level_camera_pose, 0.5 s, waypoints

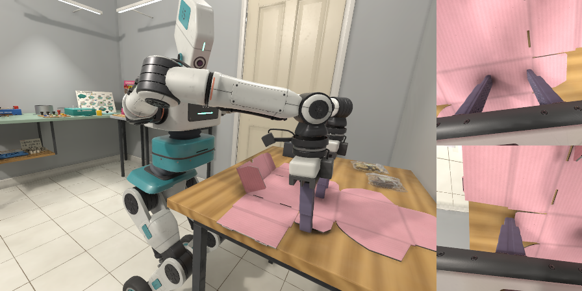R 211 272 405, 11 99 -1, 55 -5 83, 0. L 351 275 610, 0 100 0, 56 0 83, 80. Base. Camera 1090, 1 24 97, 100 -5 0
R553568351511599499555495583000 L588569402500600500556500583080 B500500500

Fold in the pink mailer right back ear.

R556559356533594509553474581000 L588572402500600500556500583080
